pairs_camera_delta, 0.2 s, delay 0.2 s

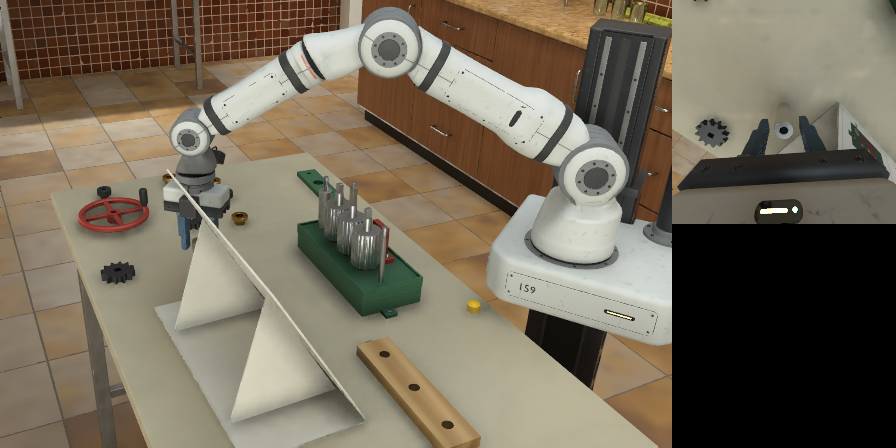R -256 38 1418, -4 88 47, 97 14 -18, 43. Base. Camera 776, 4 -88 -47

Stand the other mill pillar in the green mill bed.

position x=+0 y=+0 z=+0 grip=-38 | base forward=+0 left=+0 turn_left=+0.0
